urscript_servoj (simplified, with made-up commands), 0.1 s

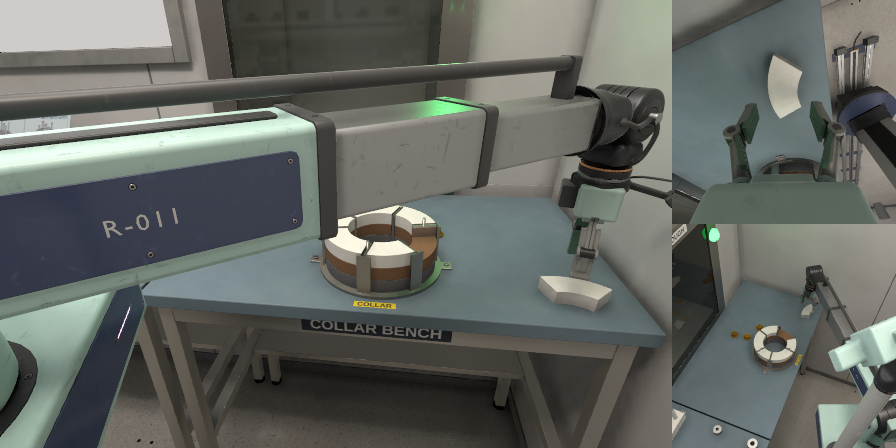R joints -14 89 154 154 0 -89 53, 792 192 833, 0 0 -100, -62 -78 0, 66. Torso joints 585. Base. Camera 311 -239 1174, 18 88 -45, 97 -22 -4
servoj([-0.2528, 1.5530, 0.154, 0.154, 0.0009, -1.5568, 0.9239])
rq_move(79)
set_torso([0.585])
set_base([0.000, 0.000, 0.0000])

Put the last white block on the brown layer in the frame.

servoj([-0.2475, 1.5349, 0.155, 0.155, -0.0049, -1.5340, 0.8961])
set_base([0.000, 0.000, -0.0001])
